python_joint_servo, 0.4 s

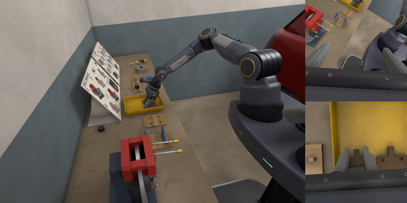R joints 83 66 56 84 101 -30 -5, 476 -551 794, 49 0 -87, -1 -100 0, 26. L joints -26 -18 -25 109 23 81 113, 299 164 1260, 10 -77 -63, -92 -31 24, 110. Torso joints 572. Base. Camera 566 319 1400, -13 -82 -56, -98 20 -7
right.servo_j([1.446, 1.146, 0.975, 1.471, 1.769, -0.518, -0.079])
right.gripper.move(0.026)
left.servo_j([-0.449, -0.318, -0.431, 1.909, 0.407, 1.410, 1.980])
left.gripper.move(0.110)
torso.move(0.572)
base.move(0.000, 0.000, 0.000)

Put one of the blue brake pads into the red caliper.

right.servo_j([1.455, 1.112, 0.996, 1.493, 1.790, -0.536, -0.077])
